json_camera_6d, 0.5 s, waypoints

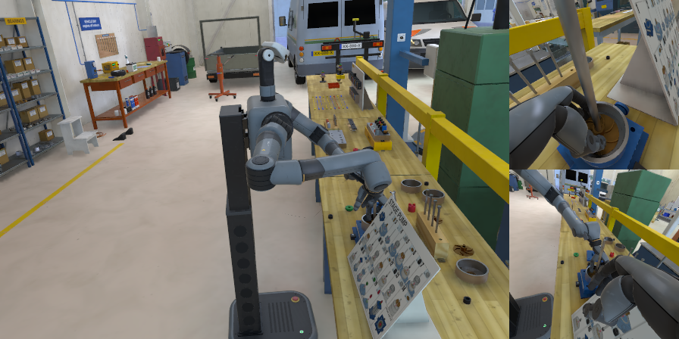R 373 125 1336, -27 76 59, 61 -34 71, 24, tips 17 27 124, 25 67 124, 6 67 125, -13 40 66. L 513 214 1597, -26 96 9, -79 -27 55, 16, tips 16 -24 124, 25 -68 125, 6 -45 64, -14 -43 56. Base. Camera 933, -7 -92 -38
{"right": {"position": [0.373, 0.125, 1.336], "rotation": [-0.742, -0.555, 0.376, 0.615, -0.339, 0.712], "gripper": 0.024, "thumb": [0.017, 0.027, 0.124], "index": [0.025, 0.067, 0.124], "middle": [0.006, 0.067, 0.125], "ring": [-0.013, 0.040, 0.066]}, "left": {"position": [0.513, 0.214, 1.597], "rotation": [-0.553, -0.076, -0.829, -0.790, -0.268, 0.552], "gripper": 0.016, "thumb": [0.016, -0.024, 0.124], "index": [0.025, -0.068, 0.125], "middle": [0.006, -0.045, 0.064], "ring": [-0.014, -0.043, 0.056]}, "base": [0.000, 0.000, 0.000]}

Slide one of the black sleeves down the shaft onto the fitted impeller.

{"right": {"position": [0.373, 0.126, 1.336], "rotation": [-0.742, -0.556, 0.376, 0.615, -0.339, 0.712], "gripper": 0.025, "thumb": [0.017, 0.026, 0.124], "index": [0.025, 0.068, 0.124], "middle": [0.006, 0.068, 0.124], "ring": [-0.013, 0.040, 0.067]}, "left": {"position": [0.523, 0.159, 1.596], "rotation": [-0.549, -0.084, -0.832, -0.790, -0.275, 0.549], "gripper": 0.016, "thumb": [0.017, -0.024, 0.124], "index": [0.025, -0.068, 0.125], "middle": [0.006, -0.043, 0.070], "ring": [-0.014, -0.042, 0.061]}, "base": [0.000, 0.000, 0.000]}
